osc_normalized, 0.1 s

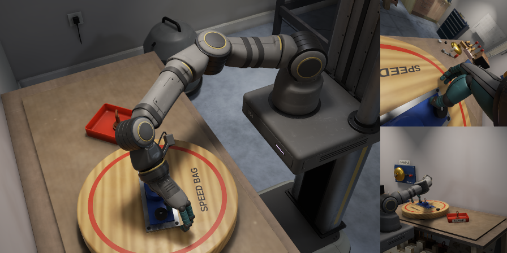R 527 227 955, 0 0 -100, -28 96 0, 45, tips 14 8 105, 18 67 105, 3 66 105. Base. Camera 706 725 1752, -28 -65 -70, -91 42 -2

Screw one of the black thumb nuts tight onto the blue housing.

[0.050, -0.038, 0.001, 0.000, 0.000, 0.000, -0.05, -0.009, 0.010, 0.000, 0.000, 0.000, 0.000, 0.000, 0.000, 0.000, 0.000, 0.000, 0.000]
